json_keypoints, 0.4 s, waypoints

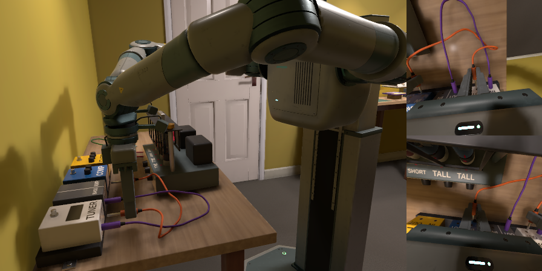R 627 -138 48, 0 0 -100, 24 97 0, 13. L 672 42 49, 0 -1 -100, 24 97 -1, 12. Base. Camera 797 628 377, -46 -85 -26, -87 49 -3
{"right": {"points": [627.7, -138.1, 168.0, 623.1, -154.0, 48.0, 631.1, -122.4, 48.0]}, "left": {"points": [671.9, 42.5, 168.7, 675.8, 57.4, 48.6, 668.0, 25.9, 48.8]}, "base": [0.0, 0.0, 0.000]}

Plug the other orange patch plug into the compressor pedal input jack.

{"right": {"points": [636.4, -141.0, 168.0, 634.2, -151.1, 48.0, 638.9, -131.6, 48.0]}, "left": {"points": [682.5, 40.8, 168.5, 684.9, 49.8, 48.4, 680.0, 30.0, 48.6]}, "base": [0.1, 0.0, 0.000]}
